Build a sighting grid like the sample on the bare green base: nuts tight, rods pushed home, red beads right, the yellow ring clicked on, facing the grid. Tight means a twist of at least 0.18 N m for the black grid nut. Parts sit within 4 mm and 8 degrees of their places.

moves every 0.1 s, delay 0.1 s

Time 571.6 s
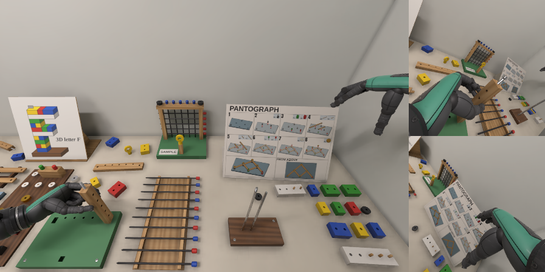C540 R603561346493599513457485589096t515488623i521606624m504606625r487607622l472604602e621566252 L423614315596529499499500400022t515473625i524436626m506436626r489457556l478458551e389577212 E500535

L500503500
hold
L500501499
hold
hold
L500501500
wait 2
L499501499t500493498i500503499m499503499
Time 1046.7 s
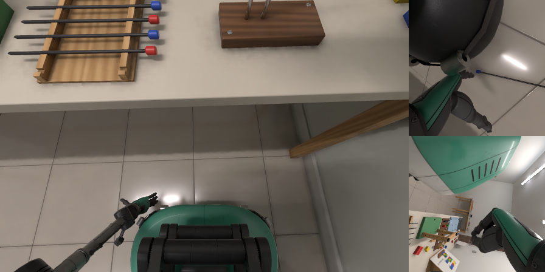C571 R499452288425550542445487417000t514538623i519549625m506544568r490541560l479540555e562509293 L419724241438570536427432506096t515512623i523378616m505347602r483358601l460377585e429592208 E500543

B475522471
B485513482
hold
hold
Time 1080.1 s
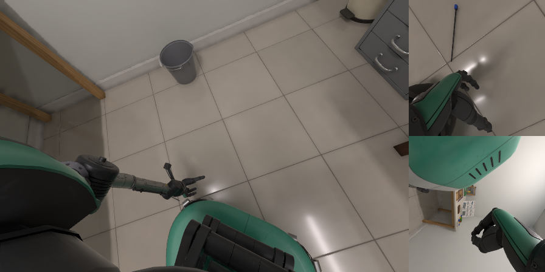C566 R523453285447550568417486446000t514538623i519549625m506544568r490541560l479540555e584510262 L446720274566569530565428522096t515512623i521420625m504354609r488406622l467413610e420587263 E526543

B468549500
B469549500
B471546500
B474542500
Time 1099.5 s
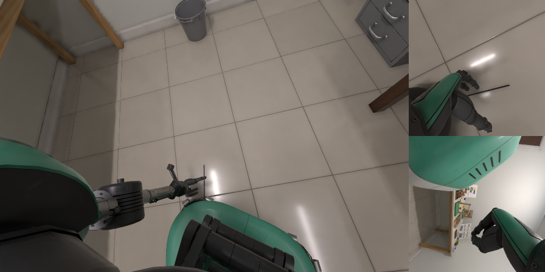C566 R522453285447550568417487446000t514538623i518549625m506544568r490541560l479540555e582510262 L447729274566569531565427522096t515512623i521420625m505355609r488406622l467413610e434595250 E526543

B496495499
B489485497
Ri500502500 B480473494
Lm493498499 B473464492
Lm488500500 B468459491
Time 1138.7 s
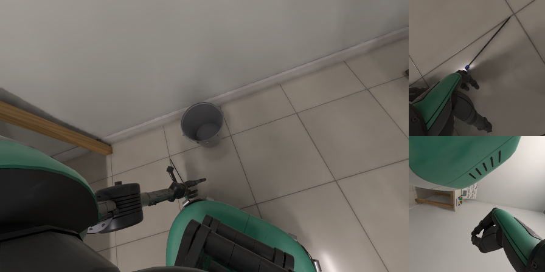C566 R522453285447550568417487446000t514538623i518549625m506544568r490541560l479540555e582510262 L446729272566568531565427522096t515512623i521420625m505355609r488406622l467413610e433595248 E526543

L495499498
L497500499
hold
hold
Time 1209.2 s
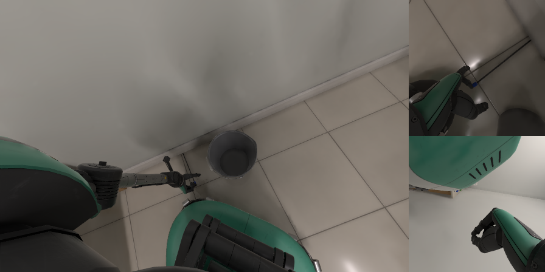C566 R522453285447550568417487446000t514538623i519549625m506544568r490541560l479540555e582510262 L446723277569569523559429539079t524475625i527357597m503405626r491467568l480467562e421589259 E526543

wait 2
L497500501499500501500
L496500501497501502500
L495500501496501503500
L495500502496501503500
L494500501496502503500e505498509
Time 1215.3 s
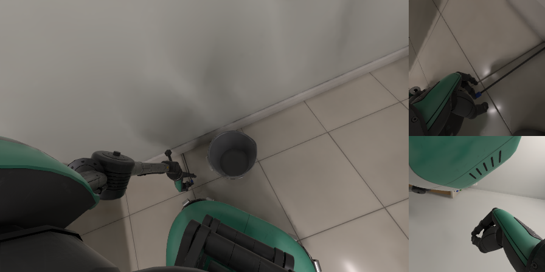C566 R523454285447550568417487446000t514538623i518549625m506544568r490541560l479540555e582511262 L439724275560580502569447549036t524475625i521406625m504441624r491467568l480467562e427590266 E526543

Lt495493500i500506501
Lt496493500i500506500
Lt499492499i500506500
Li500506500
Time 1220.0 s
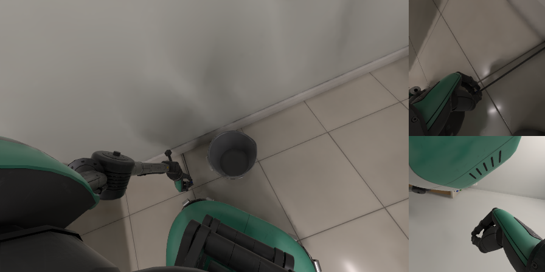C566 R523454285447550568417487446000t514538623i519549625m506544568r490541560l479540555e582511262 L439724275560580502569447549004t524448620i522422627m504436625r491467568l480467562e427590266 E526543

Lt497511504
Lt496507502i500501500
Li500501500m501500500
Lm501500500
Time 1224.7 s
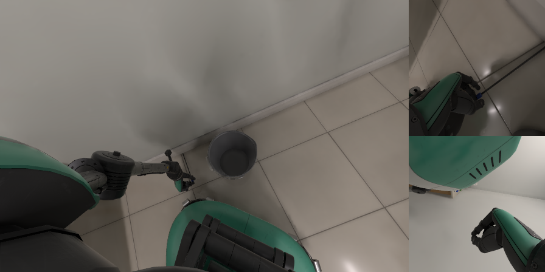C566 R523454285447550568417487446000t514538623i518549625m506544568r490541560l479540555e582511262 L439724275560580502569447549014t518463625i522422627m504446626r491467568l480467562e427590266 E526543

Ri500502500
Ri500502500
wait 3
Li499507498m501507496
Lm501508494
hold
Lm500501497
Lm499496501
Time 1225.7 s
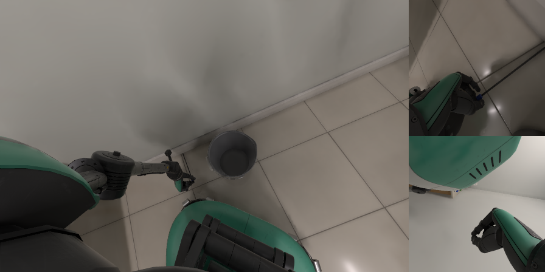C566 R523454285447550568417487446000t514538623i518549625m506544568r490541560l479540555e582511262 L439724275560580502569447549008t518464625i521429625m505453621r491467568l480467562e427590266 E526543

Lt501499499m498491504
Lm496487507
Lm497488506
Lm499493504
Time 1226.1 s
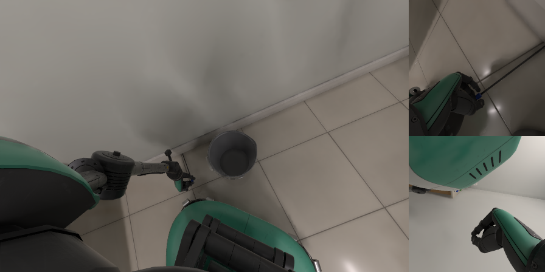C566 R523454285447550568417487446000t514538623i518549625m506544568r490541560l479540555e582511262 L439724276560580502569447549011t518463624i521429625m503445624r491467568l480467562e427590266 E526543

Lt500500501i499501500m503501502
Li499502500m503505500
Li499503500
hold
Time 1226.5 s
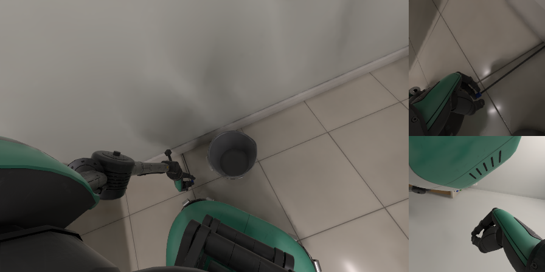C566 R523454285447550568417487446000t514538623i518549625m506544568r490541560l479540555e582511262 L439724275560580502569447549013t519464625i521429625m503442627r491467568l480467562e427590266 E526543

Li501500500m501501500
hold
Lm501502498
Li500499500m501503497
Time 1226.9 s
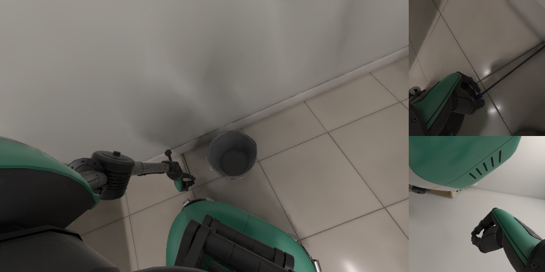C566 R523454285447550568417487446000t514538623i518549625m506544568r490541560l479540555e582511262 L439724275560580502569447549011t519464625i521430625m504446626r491467568l480467562e427590266 E526543

Lm500501497
Lm499500497
Lm499499498
Lm499498499
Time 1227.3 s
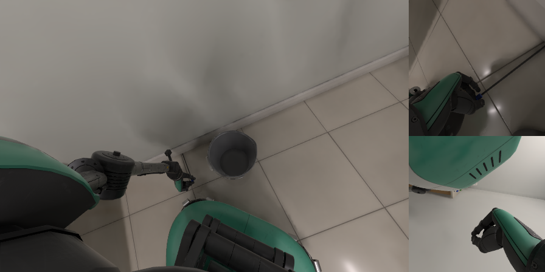C566 R523454285447550568417487446000t514538623i518549625m506544568r490541560l479540555e582511262 L439724275560580502569447549010t519464625i521429625m504448622r491467568l480467562e427590266 E526543

Lm499498502
Lm500498503
Lm501502502
Lm502504501
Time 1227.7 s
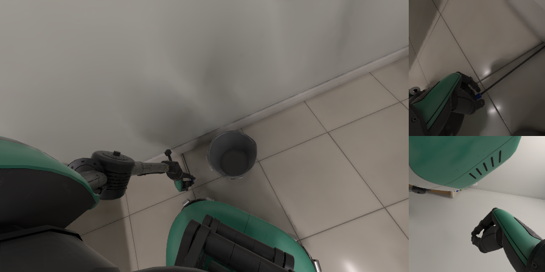C566 R523454285447550568417487446000t514538623i518549625m506544568r490541560l479540555e582511262 L439724276560580502569447549011t519464625i521429625m503446624r491467568l480467562e427589266 E526543

Lm502505501
Lm502503500
Lm501500500
Lt499496499m500497499
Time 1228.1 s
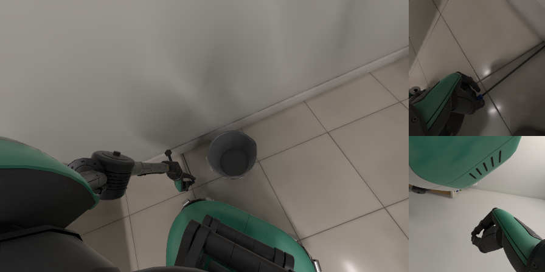C566 R523454285447550568417487446000t514538623i518549625m506544568r490541560l479540555e582511262 L439724275560580502569447549009t519464625i521429625m505451624r491467568l480467562e427590266 E526543

Lt499493498m498492500
Lt498490497m497492500
Lt499491497m497492500
Lt500499500m497496500
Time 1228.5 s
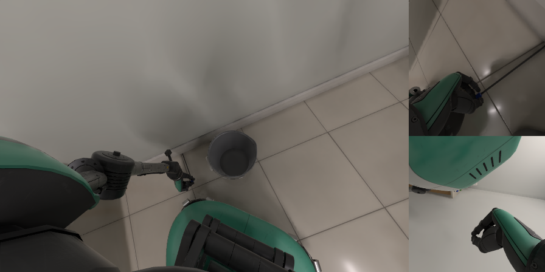C566 R523454285447550568417487446000t514538623i518549625m506544568r490541560l479540555e582511262 L439724276560580502569447549006t517457623i521429625m503444624r491467568l480467562e427590266 E526543

Lt501504502m500501500
Lt502508503m502508500
Lt501505501i500501500m503508500
Lt500502500m503508500
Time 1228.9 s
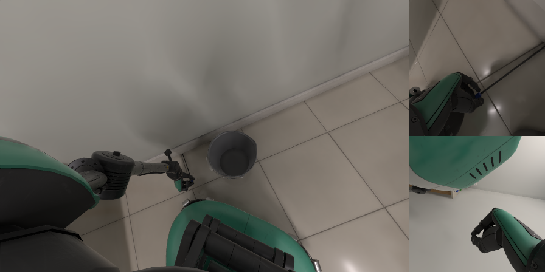C566 R523454285447550568417487446000t514538623i518549625m506544568r490541560l479540555e582511262 L439724276560580503569447549008t519461625i521429625m503446624r491467568l480467562e427589266 E526543

Lm502508499
Lt500499500
Lt499497499m501502499
Lt499494498m500496499
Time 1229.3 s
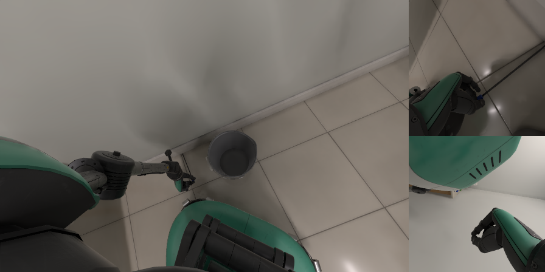C566 R523454285447550568417487446000t514538623i518549625m506544568r490541560l479540555e582511262 L439724275560580502569447549008t519465625i521429625m505453624r491467568l480467562e427590266 E526543

Lt498490497i500508501m498492500
Lt497489497i501508501m498492500
Lt497490497i501508501m497492500
Lt499493498i500510499m497495500
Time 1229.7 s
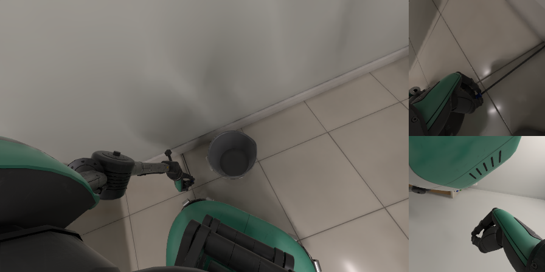C566 R523454285447550568417487446000t514538623i518549625m506544568r490541560l479540555e582511262 L439724275560580502569447549003t517458624i522433627m504446623r491467568l480467562e427590266 E526543

Lt501497499m499498500
Lt503502500i499513498m501503501
Lt503504500m503508500
hold
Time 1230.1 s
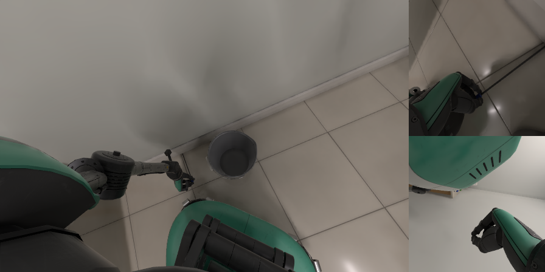C566 R523454285447550568417487446000t514538623i518549625m506544568r490541560l479540555e582511262 L439724276560580503569447549004t517460624i522436628m503445623r491467568l480467562e427589266 E526543

Lt501500500m501501500
Lt501496500i499507498
Ri500502500 Lt500492500i499508498m500495501
Lt500489499m500494502
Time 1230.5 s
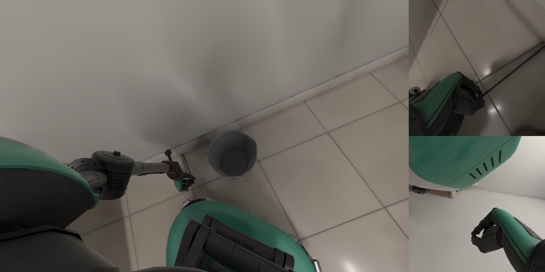C566 R523454285447550568417487446000t514538623i518549625m506544568r490541560l479540555e582511262 L439724276560580502569447549005t519464625i522440627m504450623r491467568l480467562e427589266 E526543

Lt500487498m500493502
Lt500487496m500494502
L499500501
L499500500
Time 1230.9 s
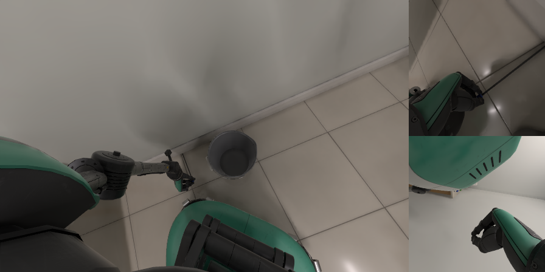C566 R523454285447550568417487446000t514538623i519549625m506544568r490541560l479540555e582511262 L439724275560580502569447549004t518460626i522436628m504445624r491467568l480467562e427590266 E526543

L500500499
hold
L501500499
L501500498t500504499m500506499
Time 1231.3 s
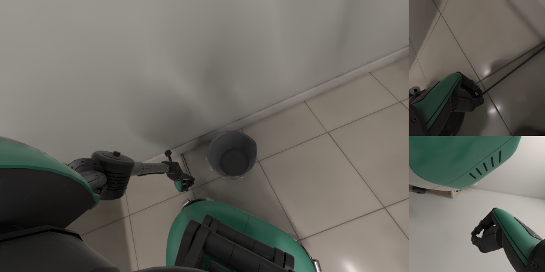C566 R522454285447550568417487446000t514538623i519549625m506544568r490541560l479540555e582511262 L439724275559580503569447549004t518459625i522436628m504444624r491467568l480467562e427589266 E526543

L501500497t500506499m500509498
L501500496t501506498m500511497
L501499496t501501497m501508497
Lt501494497i499507498m501502499
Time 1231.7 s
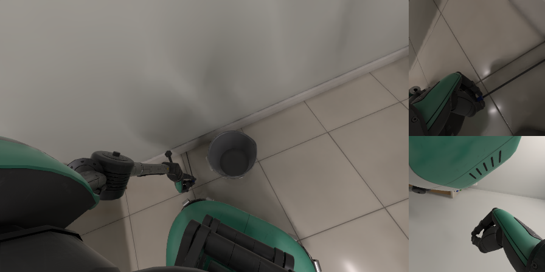C566 R523454285447550568417487446000t514538623i519549625m506544568r490541560l479540555e582511262 L440724274560580503569447549005t519468624i521443627m504454622r491467568l480467562e427589266 E526543

Lt501489498i499507498m501494501
L500500499
Lt501490499m499493502
Lt502493498i499509497m498491503
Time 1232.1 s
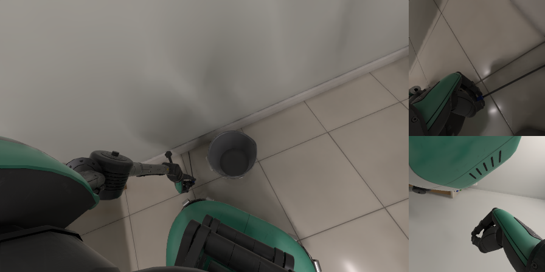C566 R523454285447550568417487446000t514538623i519549625m506544568r490541560l479540555e582511262 L440724273559580503569447549004t519466624i521442627m505451622r491467568l480467562e426589266 E526543

Lm497490504
L500499500t503493498m496492504
L500498500m500501500
L500496500m502506498
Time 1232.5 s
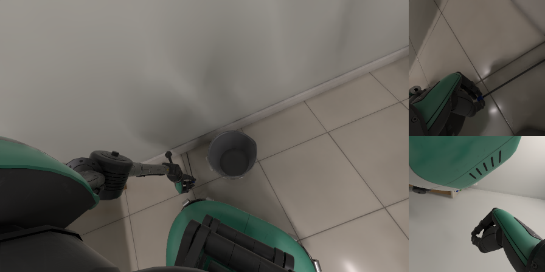C566 R523454285447550568417487446000t514538623i519549625m506544568r490541560l479540555e582511262 L440724273559580503569447549010t519466624i521443627m501440627r491467568l480467562e426589266 E526543

L501495499
L501495499
L501494498
L501494498
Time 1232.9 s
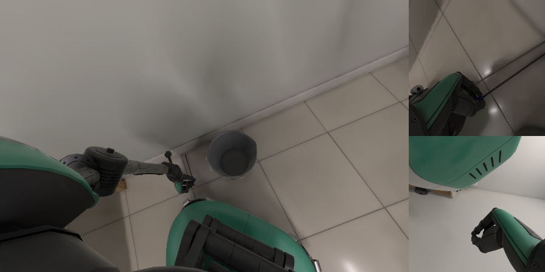C566 R522454285447550568417487446000t514538623i519549625m506544568r490541560l479540555e582511262 L440722273559580503569447549007t520467625i521443627m504447624r491467568l480467562e423587268 E526543

L500495499
L500497499
hold
L500499500
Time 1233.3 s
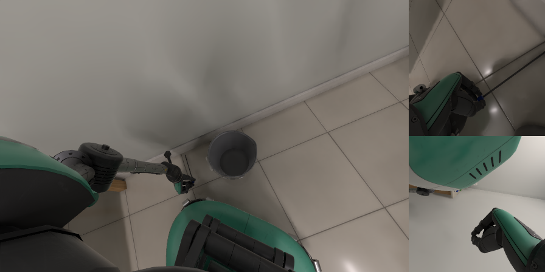C566 R523454285447550568417487446000t514538623i519549625m506544568r490541560l479540555e582511262 L440720273559580503569447549007t521467625i521443627m504447624r491467568l480467562e420585269 E526543

hold
L500499500
hold
hold
Ri499502500
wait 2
Ri500502500
Ri500502500
Ri500502500
Ri500502500
Ri500502500
Ri500502500
Ri500502500
Ri500502500
Ri500502500
Ri500502500
Ri500502500
Ri500502500
Ri500502500 Lt499487498m500501499
Ri500502500 Lt498485498
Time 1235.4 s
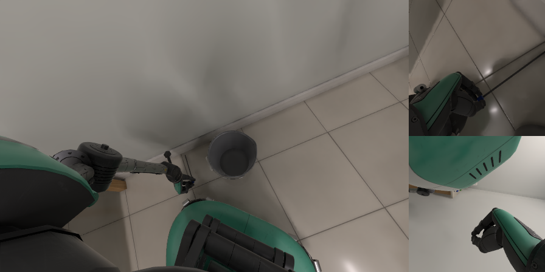C566 R523454285447550568417487446000t514538623i518549625m506544568r490541560l479540555e582511262 L440720273559580503569447549007t521467625i521443627m504447624r491467568l480467562e420585270 E526543

Ri500502500
Lt501487497i499510497m500501500
Lt504488497i499511496
Lt506489497m501502500
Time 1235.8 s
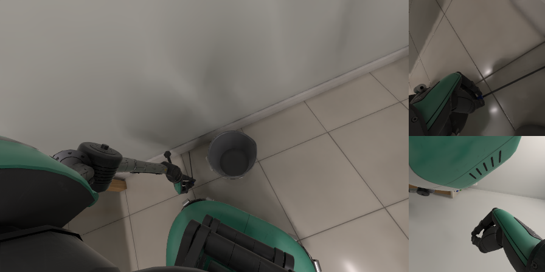C566 R523454285447550568417487446000t514538623i518549625m506544568r490541560l479540555e582511262 L440720273559580503569447549005t518464626i520441627m504447624r491467568l480467562e420585270 E526543

hold
hold
hold
hold
L500499500
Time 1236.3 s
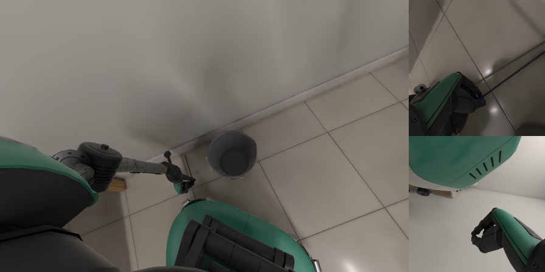C566 R523454285447550568417487446000t514538623i518549625m506544568r490541560l479540555e582511262 L440720273559580503569447549005t521465626i520442627m505449624r491467568l480467562e420585270 E526543

L500498500
L500496500t501488497m499499500
L500495500t500488497m498498500
L500493501t499488497
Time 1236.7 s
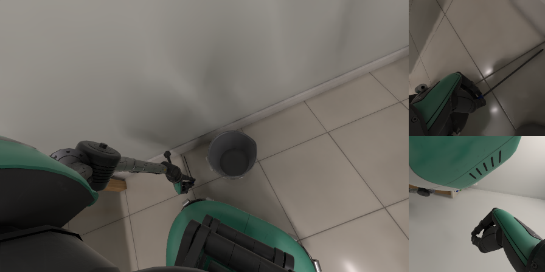C566 R523454285447550568417487446000t514538623i518549625m506544568r490541560l479540555e582511262 L440719272559580503569447549005t521465626i520441627m504448624r491467568l480467562e419585270 E526543

L500492500t498488497
L500492500m501500500
L500492500m501501500
L500493500
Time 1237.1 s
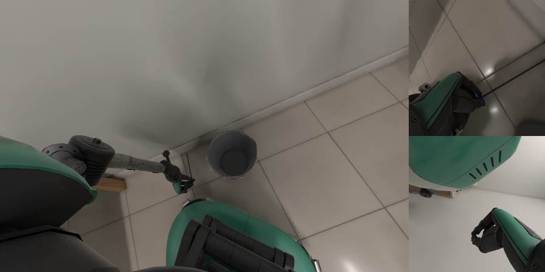C566 R522454285447550568417487446000t514538623i518549625m506544568r490541560l479540555e582511262 L440716273559580503569447549005t519464626i520441627m504447624r491467568l480467562e417582273 E526543

L499494500
L500496499
L501497500
L500498500
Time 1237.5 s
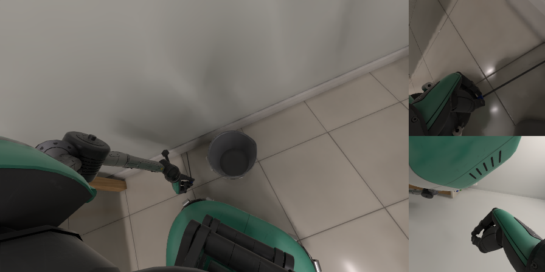C566 R523454285447550568417487446000t514538623i518549625m506544568r490541560l479540555e582511262 L440714272559580503569447549005t519464626i520441627m504447624r491467568l480467562e415580274 E526543

hold
hold
hold
L501498500
L501496499
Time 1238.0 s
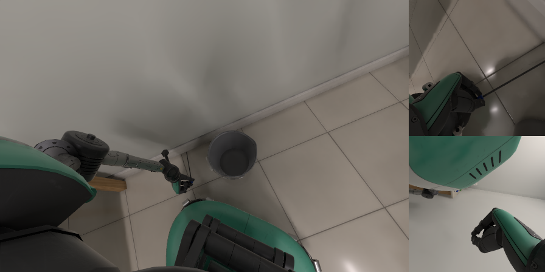C566 R522454285447550568417487446000t514538623i518549625m506544568r490541560l479540555e582511262 L440714273559580503569447549005t519464626i520441627m504447624r491467568l480467562e414579275 E526543

L501493499
L500491498
L500488497
L501486496
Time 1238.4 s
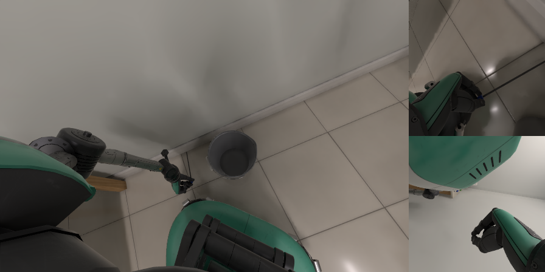C566 R522454285447550568417487446000t514538623i518549625m506544568r490541560l479540555e582511262 L440712272559580503569447549005t519464626i520441627m504447624r491467568l480467562e412577276 E526543

L502484496
L502484496
L502484497
L501485496
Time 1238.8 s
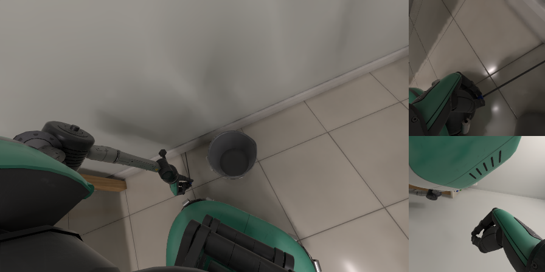C566 R522454285447550568417487446000t514538623i518549625m506544568r490541560l479540555e582511262 L441705271559581503569447549005t519464626i520441627m504447624r491467568l480467562e408572278 E526543

L501487496
L501489498
L501492499
L501495499
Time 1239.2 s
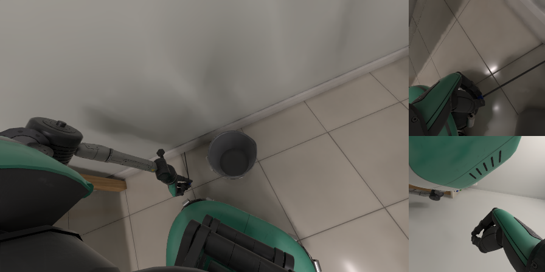C566 R522454285447550568417487446000t514538623i518549625m506544568r490541560l479540555e582511262 L441700269559581503569447549005t519464626i520441627m504447624r491467568l480467562e404568279 E526543

hold
hold
hold
B499498501
B496492506
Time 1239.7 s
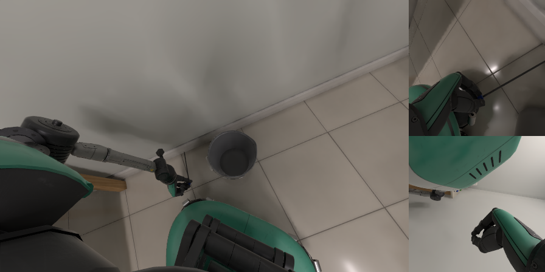C566 R522454285447550568417487446000t514538623i518549625m506544568r490541560l479540555e582511262 L441699269559580503569447549005t519464626i520441627m504447624r491467568l480467562e403568279 E526543

L500499499 B492483513
Ri500502500 B487473520
B483464525
B480457531
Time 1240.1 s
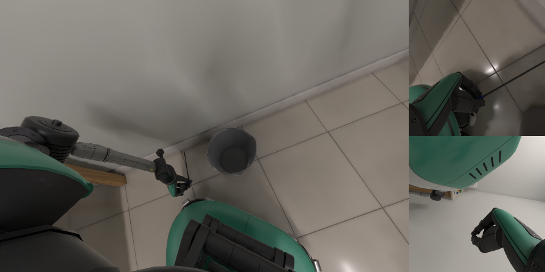C566 R522454285447551568417487446000t514538623i518549625m506544568r490541560l479540555e582510262 L442699269559580502569447549005t519464626i520441627m504447624r491467568l480467562e404567278 E526543

B478451536
B475446540
B473442542
B473439544
